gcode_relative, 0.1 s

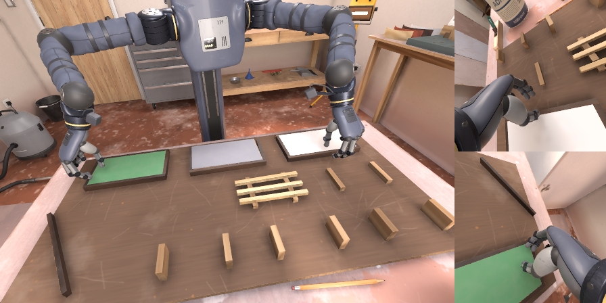R 440 -529 68, -10 18 -98, 46 -86 -21, 30, tips 15 24 124, 24 70 125, 6 70 125, -10 40 66, -21 39 60. L 660 179 63, -21 -1 -98, -98 -3 21, 31, tips 15 -24 124, 24 -70 126, 6 -70 125, -10 -40 66, -22 -39 60. Base. Camera 1025 -285 482, -74 24 -63, 36 93 -6

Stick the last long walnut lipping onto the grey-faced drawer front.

T1 G91 G1 X4.9 Y4.9 Z-0.6 A0.2 B-0.1 C4.0 S30.3
T2 G91 G1 X0.0 Y0.0 Z0.0 A0.0 B0.0 C0.0 S30.6
